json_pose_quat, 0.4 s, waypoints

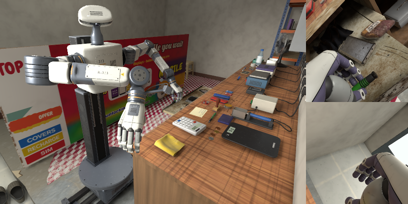R 649 -298 246, 0 0 -100, 50 -86 0, 40, tips 15 19 124, 21 74 125, 4 74 125, -12 75 121, -28 77 109. L 340 474 47, 0 1 -100, -99 13 0, 12, tips 16 -33 124, 21 -60 125, 4 -59 125, -13 -55 122, -28 -56 110. Base. Camera 974 -635 622, -56 71 -43, 78 62 2
{"right": {"position": [0.649, -0.298, 0.246], "rotation": [0.001, -0.965, -0.261, 0.000], "gripper": 0.040, "thumb": [0.015, 0.019, 0.124], "index": [0.021, 0.074, 0.125], "middle": [0.004, 0.074, 0.125], "ring": [-0.012, 0.075, 0.121], "little": [-0.028, 0.077, 0.109]}, "left": {"position": [0.340, 0.474, 0.047], "rotation": [0.004, -0.661, 0.751, 0.001], "gripper": 0.012, "thumb": [0.016, -0.033, 0.124], "index": [0.021, -0.060, 0.125], "middle": [0.004, -0.059, 0.125], "ring": [-0.013, -0.055, 0.122], "little": [-0.028, -0.056, 0.110]}, "base": [0.000, 0.000, 0.000]}

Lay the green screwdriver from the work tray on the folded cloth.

{"right": {"gripper": 0.039, "thumb": [0.015, 0.020, 0.124], "little": [-0.028, 0.076, 0.109]}, "left": {"position": [0.340, 0.473, 0.061], "rotation": [0.003, -0.660, 0.751, 0.000], "gripper": 0.000, "thumb": [0.015, -0.046, 0.120], "index": [0.021, -0.050, 0.122], "middle": [0.004, -0.056, 0.123], "ring": [-0.012, -0.053, 0.121], "little": [-0.027, -0.056, 0.110]}, "base": [0.000, 0.001, 0.000]}
